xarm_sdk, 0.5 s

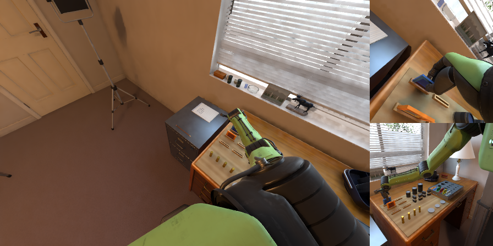R 424 -611 70, -16 -6 -98, 32 -95 0, 8, tips 15 35 124, 23 58 126, 6 58 125, -10 40 66. Base. Head -28 52. Camera 117 -36 812, 54 -29 -79, -47 -88 0
arm.set_servo_cartesian([424.4, -611.4, 69.8, 179.9, 10.1, 18.8])
arm.set_gripper_position(68)
arm.move_thumb(14.7, 35.4, 124.3)
arm.move_index(23.3, 57.9, 125.6)
arm.move_middle(6.1, 58.3, 125.3)
arm.move_ring(-9.9, 40.3, 65.8)
base.move(0.0, 0.0, 0.0)
head.move(-27.9, 51.9)

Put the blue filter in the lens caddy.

arm.set_servo_cartesian([424.5, -611.6, 66.6, 179.9, 9.8, 18.9])
arm.set_gripper_position(0)
arm.move_thumb(15.6, 45.7, 121.9)
arm.move_index(22.7, 49.0, 124.4)
arm.move_middle(6.2, 51.4, 123.8)
arm.move_ring(-9.9, 40.3, 65.4)
head.move(-27.8, 52.0)
